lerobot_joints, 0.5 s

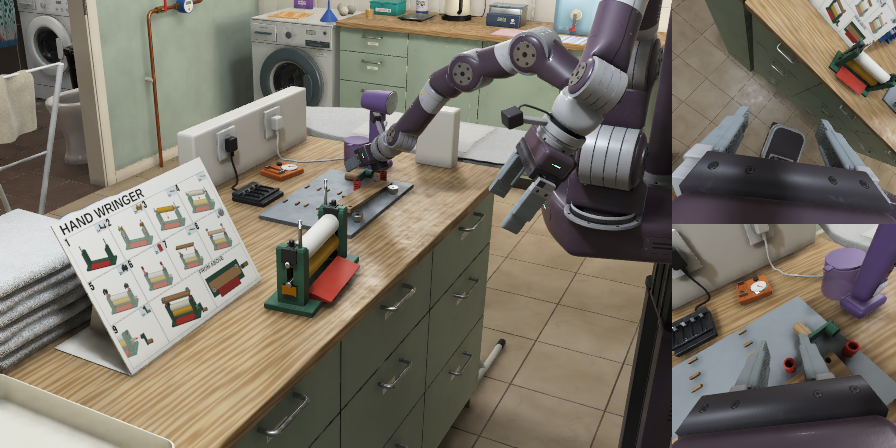R joints 27 58 43 43 -146 23 -23, 616 -532 88, 61 -56 -56, -68 -74 0, 42. L joints 73 -10 0 141 39 49 95, 232 376 364, 49 -5 -87, 20 -97 16, 94. Torso joints 850. Base. Camera 272 1551 836, 17 -90 -40, -98 -19 0
{"right_j1.pos": 27.4, "right_j2.pos": 58.3, "right_j3.pos": 42.6, "right_j4.pos": 43.0, "right_j5.pos": -145.8, "right_j6.pos": 22.6, "right_j7.pos": -23.5, "right_grip.pos": 45, "left_j1.pos": 72.6, "left_j2.pos": -9.6, "left_j3.pos": 0.1, "left_j4.pos": 140.9, "left_j5.pos": 39.3, "left_j6.pos": 49.3, "left_j7.pos": 95.1, "left_grip.pos": 100, "t1.pos": 849.8, "forward.pos": 0.0, "left.pos": 0.0, "turn_left.pos": 0.0}

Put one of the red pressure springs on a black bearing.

{"right_j1.pos": 27.4, "right_j2.pos": 67.2, "right_j3.pos": 40.6, "right_j4.pos": 37.0, "right_j5.pos": -147.1, "right_j6.pos": 23.5, "right_j7.pos": -22.0, "right_grip.pos": 45, "left_j1.pos": 72.7, "left_j2.pos": -9.6, "left_j3.pos": 0.1, "left_j4.pos": 140.9, "left_j5.pos": 39.3, "left_j6.pos": 49.3, "left_j7.pos": 95.0, "left_grip.pos": 100, "t1.pos": 849.9, "forward.pos": 0.0, "left.pos": 0.0, "turn_left.pos": 0.0}
